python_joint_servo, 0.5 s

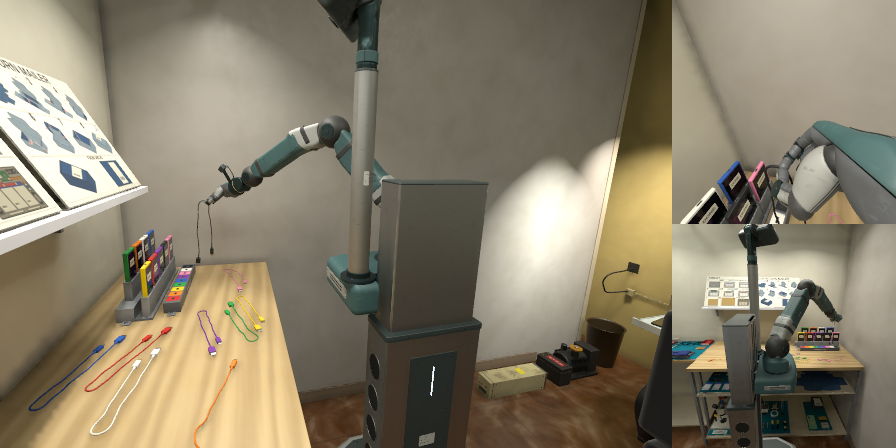R joints -46 34 87 -2 65, 552 565 306, 0 79 -62, 100 0 0, 0, tips 18 40 106, 19 50 107, 7 45 63. Torso joints 650. Base. Camera -778 461 501, 93 -30 -20, -30 -95 3
arm.servo_j([-0.805, 0.597, 1.513, -0.027, 1.128])
arm.gripper.move(0.000)
arm.move_thumb(0.018, 0.040, 0.106)
arm.move_index(0.019, 0.050, 0.107)
arm.move_middle(0.007, 0.045, 0.063)
torso.move(0.650)
base.move(0.000, 0.000, 0.000)

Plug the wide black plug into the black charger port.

arm.servo_j([-0.774, 0.633, 1.608, -0.157, 1.133])
arm.move_thumb(0.019, 0.050, 0.101)
arm.move_index(0.021, 0.041, 0.102)
arm.move_middle(0.007, 0.044, 0.063)
